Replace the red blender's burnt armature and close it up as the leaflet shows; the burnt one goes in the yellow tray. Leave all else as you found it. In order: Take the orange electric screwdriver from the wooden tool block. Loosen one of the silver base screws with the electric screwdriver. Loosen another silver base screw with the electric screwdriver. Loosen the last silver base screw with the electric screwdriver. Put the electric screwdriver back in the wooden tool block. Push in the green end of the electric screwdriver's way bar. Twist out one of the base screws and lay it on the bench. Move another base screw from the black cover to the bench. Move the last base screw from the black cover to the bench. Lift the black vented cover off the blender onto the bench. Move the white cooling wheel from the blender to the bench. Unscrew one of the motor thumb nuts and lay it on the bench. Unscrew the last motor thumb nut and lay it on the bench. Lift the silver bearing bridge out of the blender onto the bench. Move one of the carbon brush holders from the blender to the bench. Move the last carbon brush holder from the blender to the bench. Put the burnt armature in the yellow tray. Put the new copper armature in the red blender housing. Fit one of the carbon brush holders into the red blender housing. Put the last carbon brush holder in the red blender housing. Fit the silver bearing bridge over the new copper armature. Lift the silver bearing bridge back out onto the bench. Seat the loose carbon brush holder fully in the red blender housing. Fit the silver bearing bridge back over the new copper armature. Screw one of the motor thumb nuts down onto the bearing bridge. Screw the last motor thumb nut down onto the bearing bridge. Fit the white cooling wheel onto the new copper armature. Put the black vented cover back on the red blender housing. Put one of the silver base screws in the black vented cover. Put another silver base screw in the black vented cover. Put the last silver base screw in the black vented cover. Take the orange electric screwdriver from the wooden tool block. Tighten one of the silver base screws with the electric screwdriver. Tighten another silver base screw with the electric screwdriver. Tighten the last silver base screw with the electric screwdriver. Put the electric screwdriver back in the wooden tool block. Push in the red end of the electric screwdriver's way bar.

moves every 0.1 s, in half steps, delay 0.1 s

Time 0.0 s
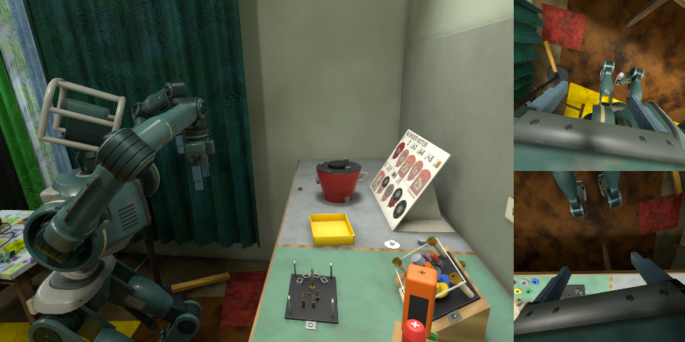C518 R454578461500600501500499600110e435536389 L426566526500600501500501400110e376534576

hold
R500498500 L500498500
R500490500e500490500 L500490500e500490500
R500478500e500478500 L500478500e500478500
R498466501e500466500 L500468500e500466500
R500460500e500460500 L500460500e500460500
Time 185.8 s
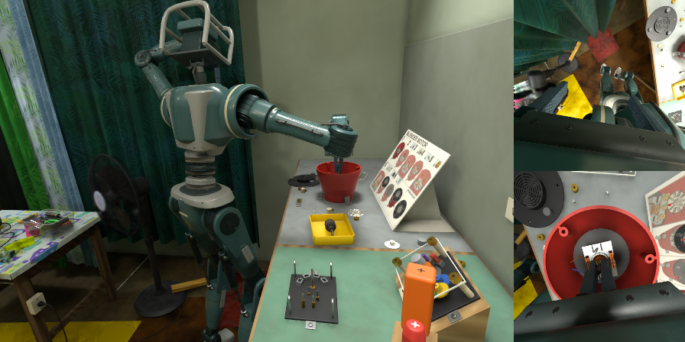C518 R580609553504598520598500479008e559557469 L444512621499600500569501428110e373479622

R499510498
R500498500
hold
hold
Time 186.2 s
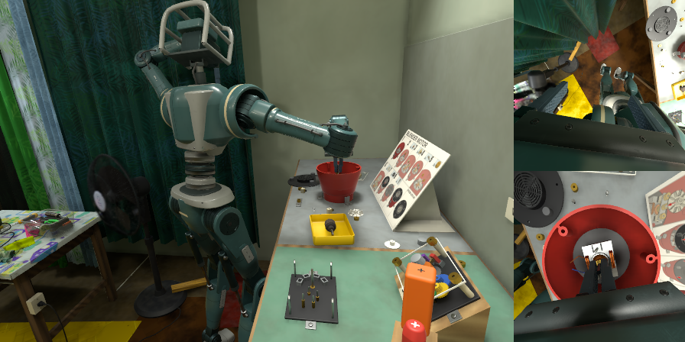C518 R579609553504598520598500479008e559557469 L444512621499600500569501428110e372479622

hold
hold
hold
R500500500500500500514
R499500498
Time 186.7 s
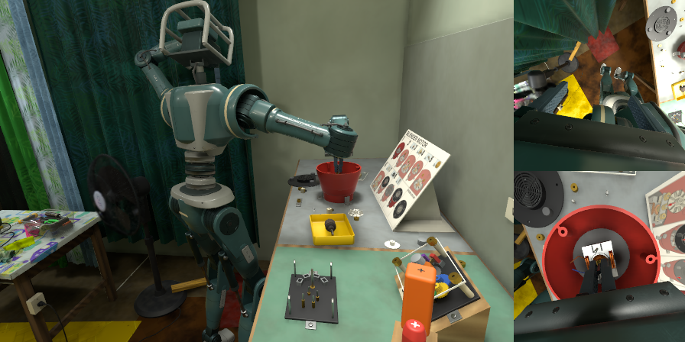C518 R580609553504598520598500479008e559557469 L444512621499600500569501428110e373479622

hold
hold
hold
hold
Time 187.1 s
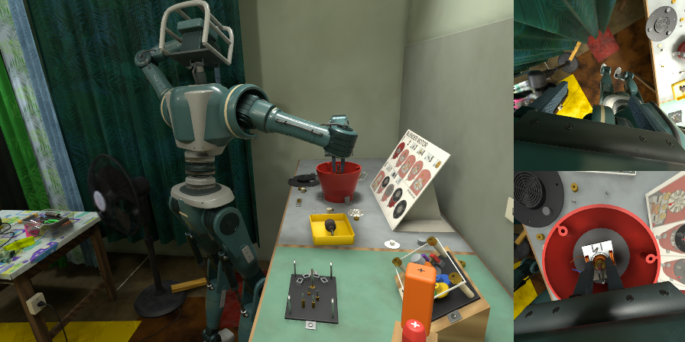C518 R579609552504598520598500479022e559557469 L444512621499600500569501428110e373479622

hold
hold
hold
hold
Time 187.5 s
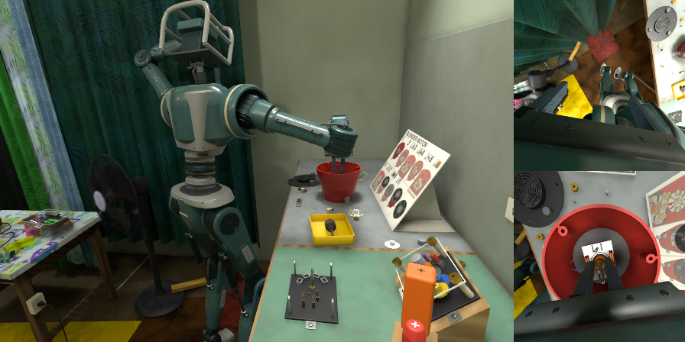C518 R579609552504598520598500479022e559557468 L444512621499600500569501428110e373479622

hold
hold
R500472500
R495444503499498498500
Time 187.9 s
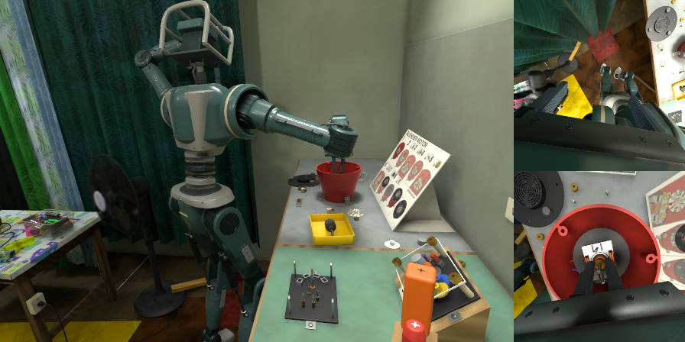C518 R579609552504598520598500479022e559557468 L444512621499600500569501428110e373479622

R472438516496482498500
R443454533492462498500
R421482547491452497500
R414508555489450495503
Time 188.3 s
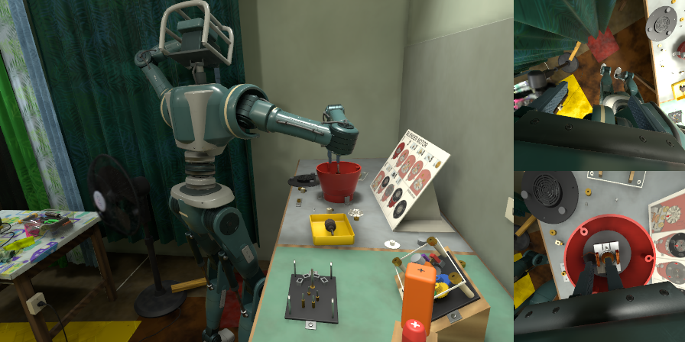C518 R573599556503598518600499492022e561556473 L444512621499600500569501428110e373479622

R409530555488448496500
R414544552489448498500
R426562544491448497500
R438580536491448497500
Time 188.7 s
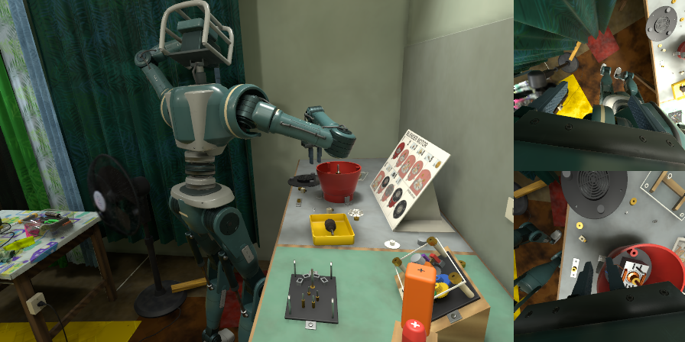C518 R555603567500599511596497529025e563563488 L444512621499600500569501428110e373479622

R453594526491448497500
R469600518491450497500
R484590508492458498500
R492570503494468499500
